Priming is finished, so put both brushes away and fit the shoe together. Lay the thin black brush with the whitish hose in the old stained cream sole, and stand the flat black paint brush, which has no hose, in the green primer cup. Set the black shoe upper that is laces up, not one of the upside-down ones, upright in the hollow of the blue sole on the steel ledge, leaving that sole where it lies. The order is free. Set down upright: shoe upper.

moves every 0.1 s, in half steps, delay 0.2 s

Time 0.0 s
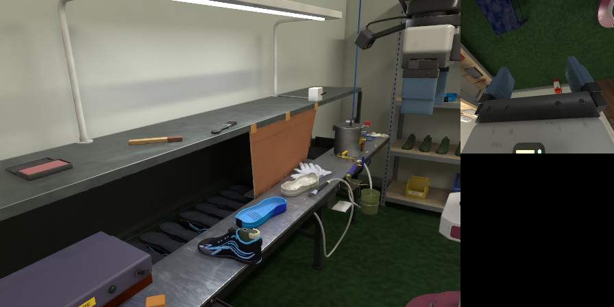C517 R577523372500600500563500578094e690478480

hold
R495502509498496499500
R487506525497492497496
R473512551495484495500
R461516574494476490497
R452518590495470488500
R449522596495468488497
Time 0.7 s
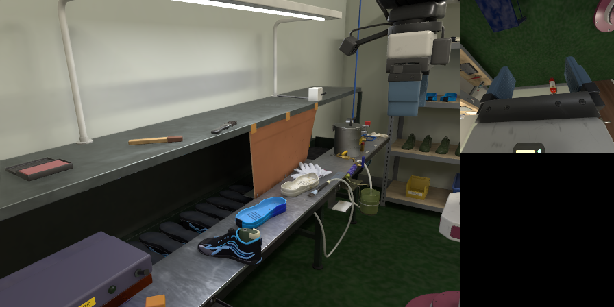C517 R573525380503600498556500583087e689476483

R449522596493468488500
R450520596495468488500
R450520596497468487500
R450520596497468487495
R450522598497468487500
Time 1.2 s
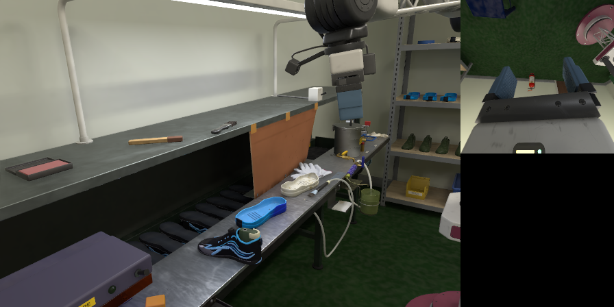C517 R560530405515599495529500596084e682475494

R450522598498468485497
R448522598500468485500
R449520596500468485497
R450518596501468488500
R450520598502468486497
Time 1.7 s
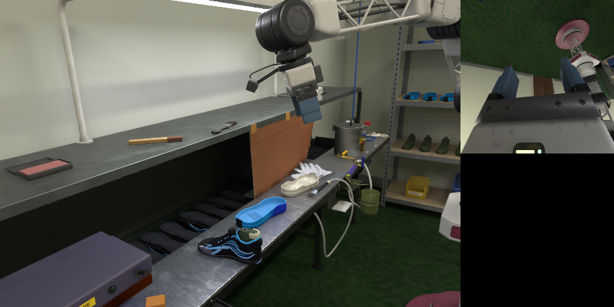C517 R546536430529596500500500600073e671480503

R449520600504468487500
R449520600504468487497
R450520598506468487500
R447520600506468487497
R448518598506468487500
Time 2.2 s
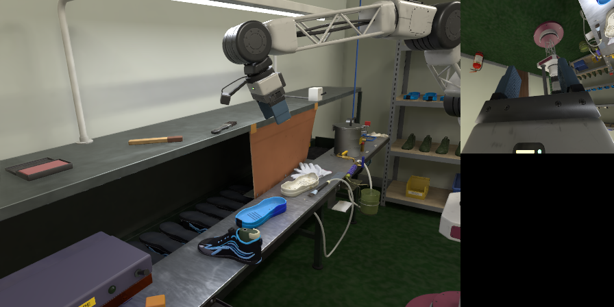C517 R532541457539591512470501596067e659487509

R447520600508468488500
R447518600507468490500
R447518602509468490495
R447516600509466490500
R447518600510466488497
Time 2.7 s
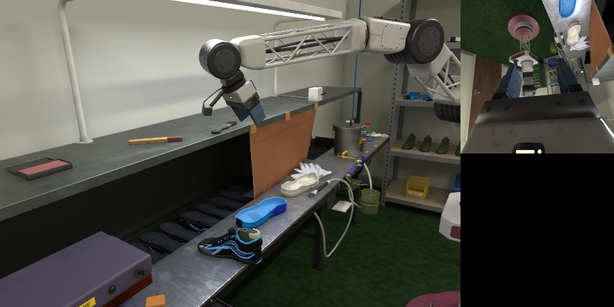C517 R518546484543586529444500583059e647497516

R447514600511468491500
R445514601511468491497
R445512601512468493500
R445516601512468493500
R447512593512468493500
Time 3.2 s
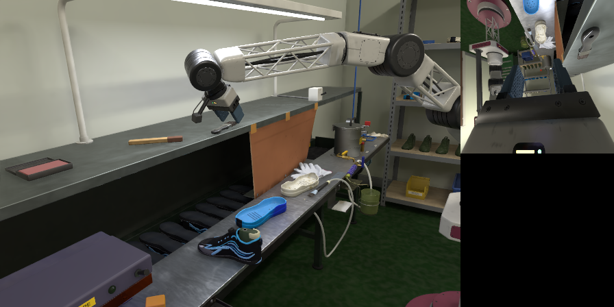C517 R504550510539578548422501562053e637507522

R452510584512472495497
R463508565509478496500
R476502541507486498500
R486502519504492501500
hold
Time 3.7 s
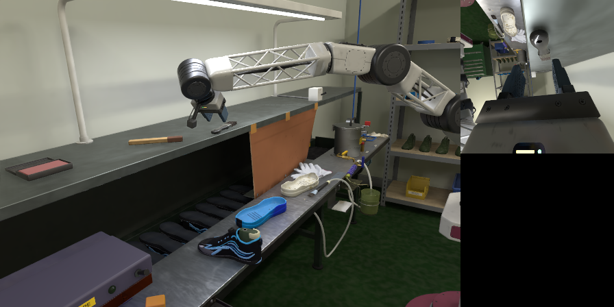C517 R492552531531572563410501543050e631513529

R500500500
R500500500500500500500
R500500500500500500494
R501506502
R502518507500500500492
R504532509
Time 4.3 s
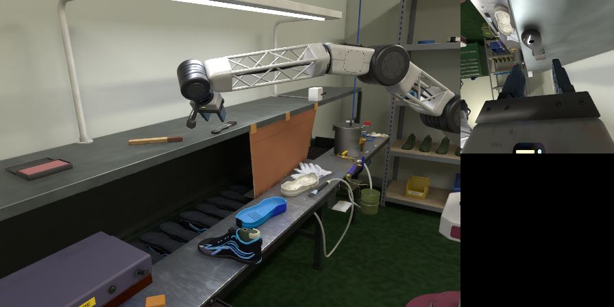C517 R491553534528571565408500540050e630514530

R502544507
R501540502
R500530500
R500516500
hold
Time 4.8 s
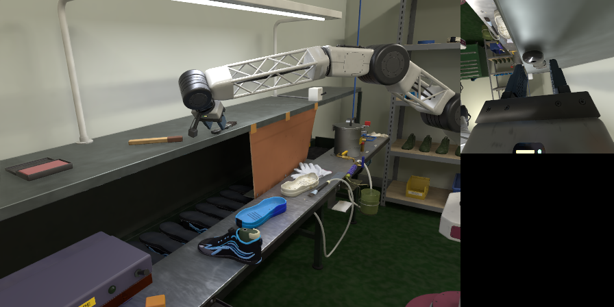C517 R491561535528571565408500540042e630513530

hold
R500500500500498500460
R500500500500498500460
R500500500500500500460
hold
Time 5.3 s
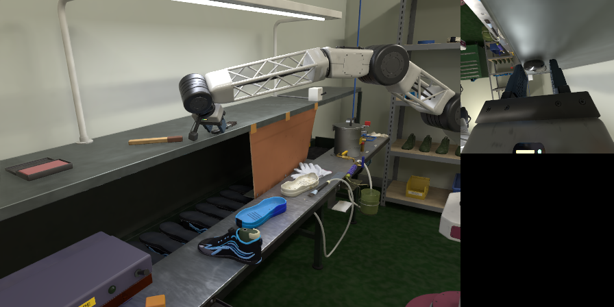C517 R491563535528571565408500540042e630513530

hold
R500500500500500500469
hold
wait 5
R506486500496506501500
R514472502493512502500
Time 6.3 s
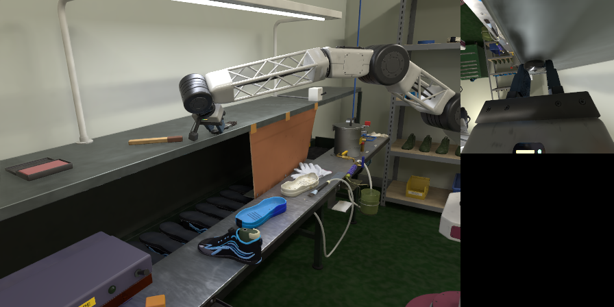C517 R491563535528571565408500540030e630513530

R529454508490522506500
R544454512485530508500
R563460520485534510500
R575478523485534510500
R580490526485534510500
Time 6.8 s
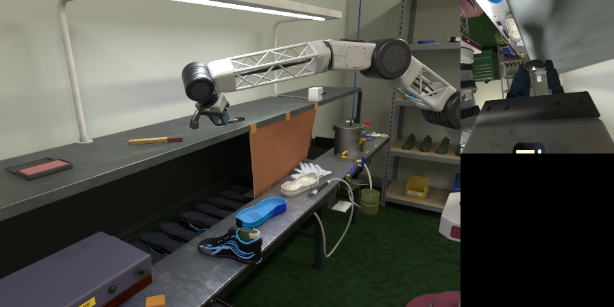C517 R497555537534577555415500553030e634507534

R582494527486534513500
R582500527488534513500
R581504529487534515500
R579508528487534515500
R580510526489534516500
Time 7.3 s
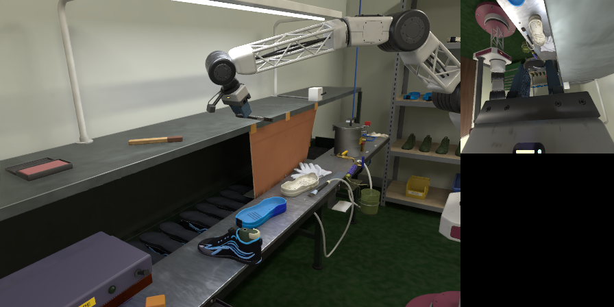C517 R518553543538586533436500576030e652486543

R577512528491534516500
R578514526491534516500
R577520528493534517500
R577522528495534517500e579442522
R575526527495534517500
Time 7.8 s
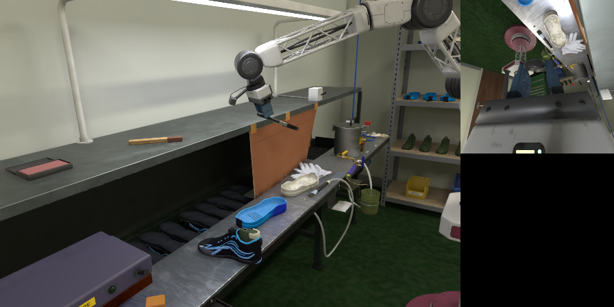C517 R539556551532594513463500593030e674469551

R575528529495534517500
R575528529497534518500
R575526529499534518500
R575528529501534519500
R575528529503534519500
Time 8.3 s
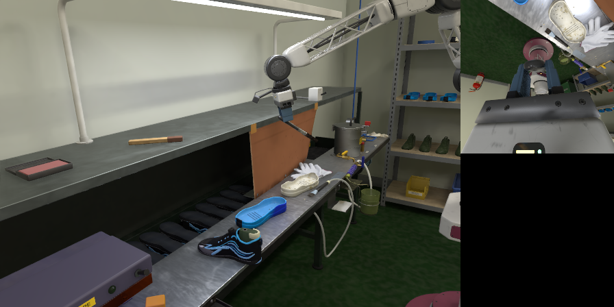C517 R559563558517598501494501600030e695455556

R577530530503532518500
R574526531503532518500
R574526531505534518500
R576528532505534518500
R576528532508534517500
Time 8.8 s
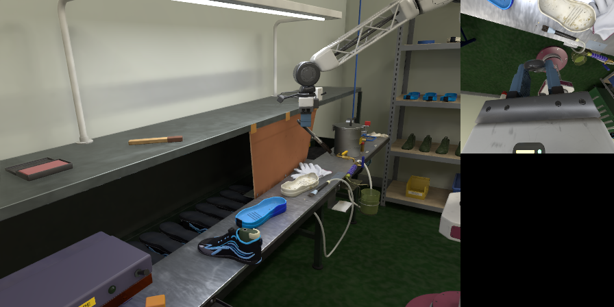C517 R577570566501600499521500598030e717447558

R576528533508534515500
R576528532510534515500
R576528532510534515500
R578528532512534516500
R578526534513534514500
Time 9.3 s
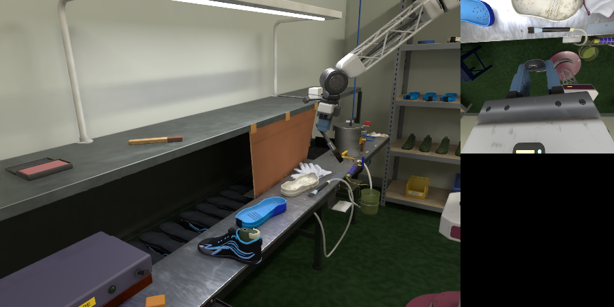C517 R599579575485598509553500584030e736443558

R578526534513534512500
R578528534513534512500
R578528534515534513500
R580528535516534511500
R580526535516534509500
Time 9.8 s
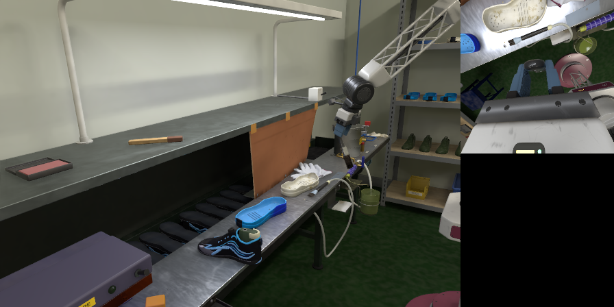C517 R620586585477594526577501564030e752441557

R580526533517534507500
R582528533519534507500
R580526535519536507500
R580526535519536505500
R578528532520534503500
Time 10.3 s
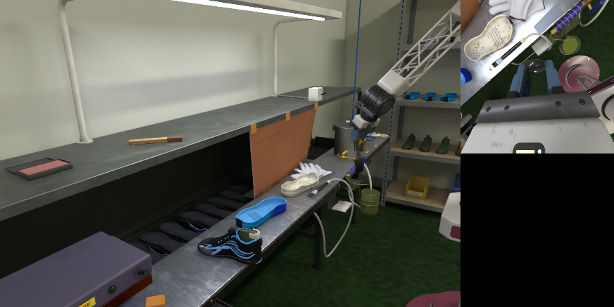C517 R641594594481586546593500538030e763442556

R572534530518534503500e489506501
R565542528518536501500
R553550525519536499500
R542558522519534499500
R527562516517530498500
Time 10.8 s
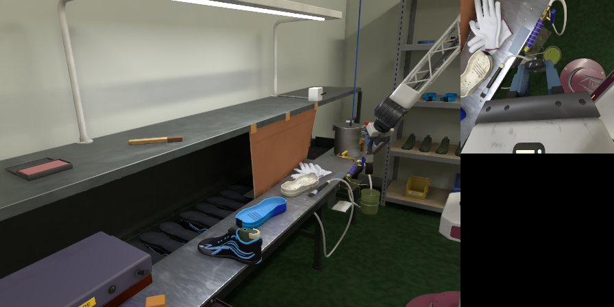C517 R661602602495576564600501507030e763444556

R516558511515528498500
R509544507511520499500
R505528505507512498500
R501514502
hold
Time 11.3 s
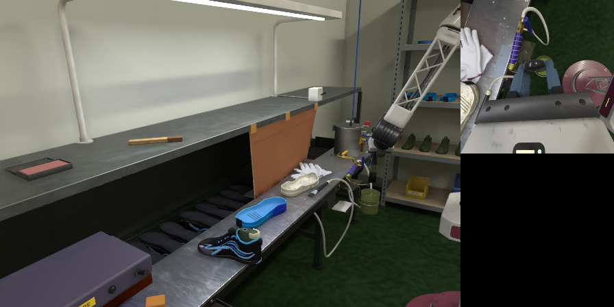C517 R668617607514566574598501481030e741450559

hold
hold
R500514500
R500534500
R502562501502500501500
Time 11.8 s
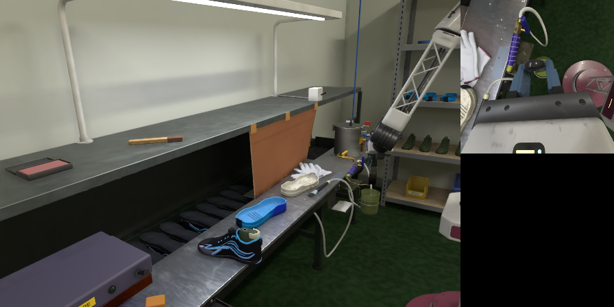C517 R668619607516565574598500479030e738451559

R502584501e408538512
R500596500e394546514
R501598498e396554515
R501588498e411554513
R500574500e426548511
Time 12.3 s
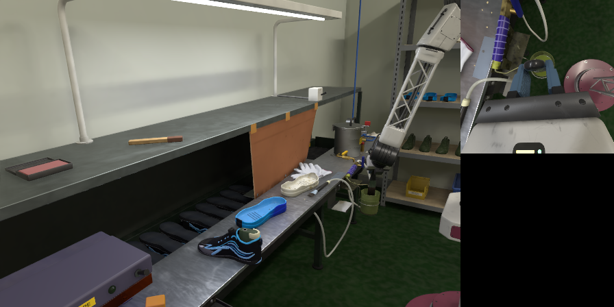C517 R668636607516565575598500478030e719459562

R500556500
R500540500
R501528498
R500520500499500502516
R498510499
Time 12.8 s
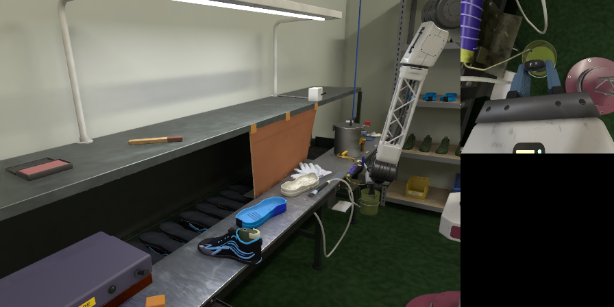C517 R668655607516565575598500479030e700471564

hold
hold
hold
hold
R500486494494502500500
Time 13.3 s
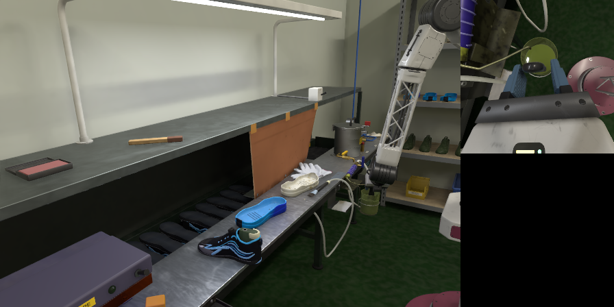C517 R668657607516565574598501479046e698473565

R496468484489506501500
R489446474482512505500
R478434467473516507497
R457436469471516508500
R435448474470518510500
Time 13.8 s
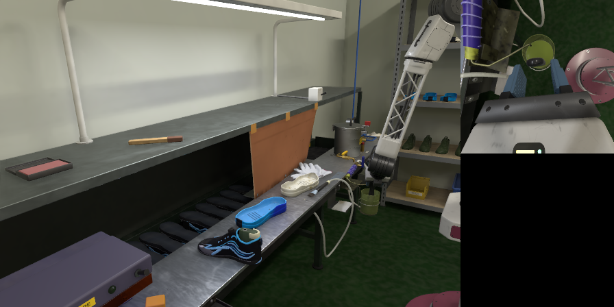C517 R667649603518573566596501473046e706467563

R417464479470518510500
R403476483470518512495
R396482486469518514500
R394486485471516515500
R394490485471516515500
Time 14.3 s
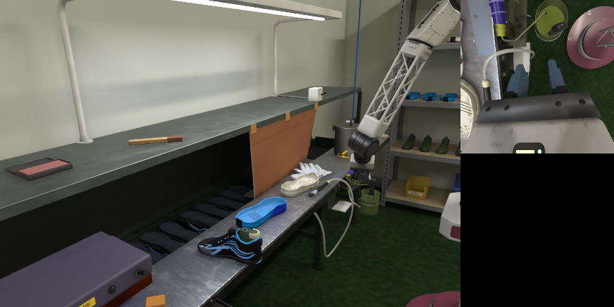C517 R646638596519589541590501457038e714457564

R396494486471518515495
R394498485472518517500
R396500486474516520500
R406502486476514518500
R420504488481514516497
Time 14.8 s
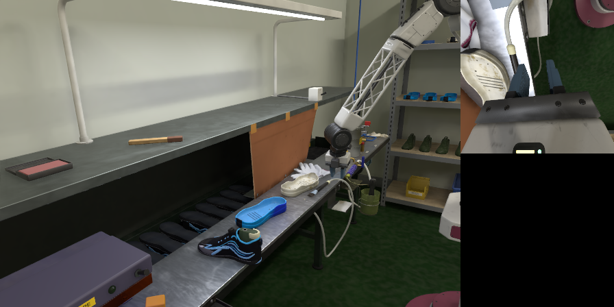C517 R618636592509599514583500444033e704459568

R444504493487510511500
R466504497492506506500
R484502498
R496502499498500501500
hold
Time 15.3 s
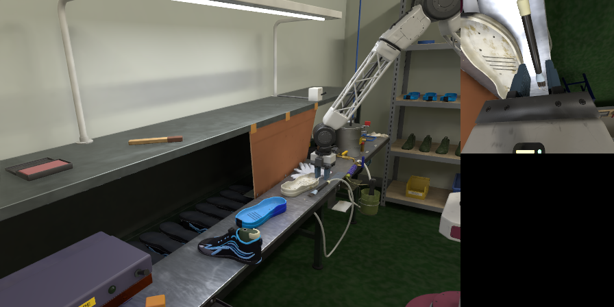C517 R602637590500600501577500436030e696463570

hold
hold
hold
R498518499500500500495
R496538499502502501494
R496554499
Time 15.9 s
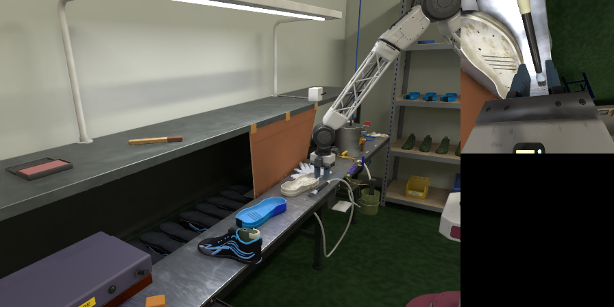C517 R602637590500600500577500436030e695463571

R498556499e452524509
R500546500
R500532500
R498514499
hold
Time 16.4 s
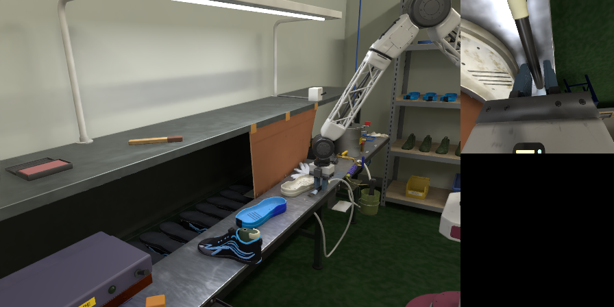C517 R601650590500600501576501436024e686468572

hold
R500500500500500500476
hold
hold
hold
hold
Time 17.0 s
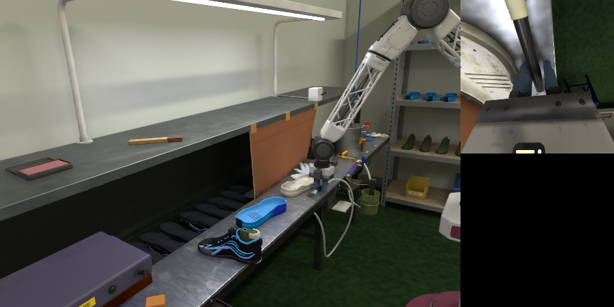C517 R601651590500600501577501436020e684469573

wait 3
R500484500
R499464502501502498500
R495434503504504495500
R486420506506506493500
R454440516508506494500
